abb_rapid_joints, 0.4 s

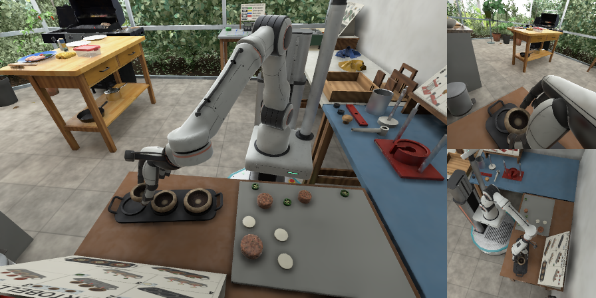R joints 19 18 98 -73 85 125, 550 -365 90, 30 -36 -89, -77 -64 0, 40, tips 22 24 176, 21 107 178, 9 64 89, -14 60 80, -31 60 72. Torso joints 340. Camera 890 -6 580, -75 -22 -63, -25 97 -3
MoveAbsJ [19.0,17.7,98.1,-73.0,85.1,125.0], vmax, fine, tool0;
g_MoveTo 40.3;
Set_thumb [21.5,23.9,176.5];
Set_index [21.0,107.0,178.0];
Set_middle [9.1,64.0,88.5];
Set_ring [-14.0,60.2,79.8];
Set_little [-31.3,59.6,72.1];
Set_torso [340.0];

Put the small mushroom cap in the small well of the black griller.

MoveAbsJ [22.5,25.3,92.1,-73.5,84.4,127.4], vmax, fine, tool0;
g_MoveTo 24.9;
Set_thumb [22.4,33.6,175.5];
Set_index [22.8,97.8,176.8];
Set_middle [9.2,64.0,88.5];
Set_ring [-14.6,59.9,80.3];
Set_little [-30.8,59.5,72.0];
